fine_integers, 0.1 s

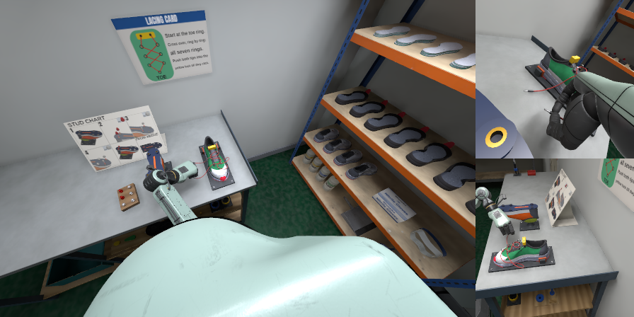R 610 -14 61, 22 -3 -98, 30 -95 9, 0, tips 23 47 129, 25 64 131, 8 54 76, -13 52 67. Base. Camera 94 -35 822, 51 -28 -81, -48 -88 0
61037,-1439,6092,30259,4737,3311,0,2276,4671,12886,2478,6445,13142,840,5370,7573,-1342,5202,6747,0,0,0

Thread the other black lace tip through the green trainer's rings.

61349,-2469,4458,30982,655,1929,0,2563,6653,11677,2981,4407,11705,837,5320,7649,-1341,5211,6750,-4,0,-1
